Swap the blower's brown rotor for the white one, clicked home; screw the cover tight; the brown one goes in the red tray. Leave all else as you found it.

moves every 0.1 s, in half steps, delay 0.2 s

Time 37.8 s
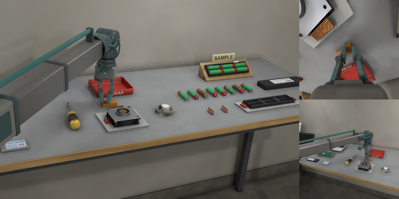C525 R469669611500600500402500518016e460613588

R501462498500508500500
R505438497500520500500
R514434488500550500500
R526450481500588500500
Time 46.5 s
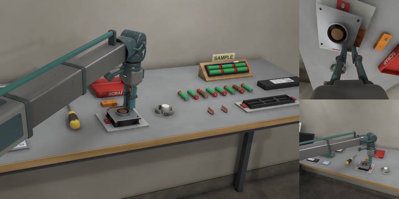C525 R491664593500600500444500583014e480609571

R500500500500670500500
R500500500500670500500
R500500500500670500500
R500500500500670500500
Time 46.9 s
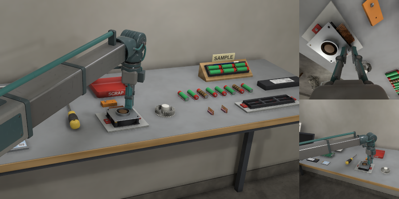C525 R491664593500600500519500598014e480609571

R500500500500670500500
R500500500500670500500
R500500500500662500500
R500500500500622500500
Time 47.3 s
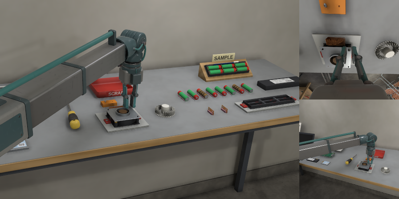C525 R491664593500600500593500536014e480609571

hold
hold
hold
hold
